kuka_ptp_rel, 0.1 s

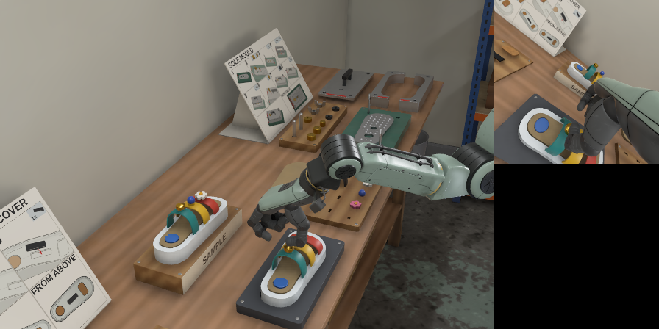R joints -57 26 88 -25 -86 40, 485 500 115, 0 0 -100, 97 23 0, 18, tips 22 30 128, 23 82 131, 8 53 89, -14 48 79. Torso joints 697. Base. Camera -125 1301 879, 57 -66 -49, -77 -64 -4

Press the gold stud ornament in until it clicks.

PTP_REL {A1 -0.02, A2 -0.16, A3 -0.26, A4 -0.02, A5 0.36, A6 0.19}
GRIP(17.9)
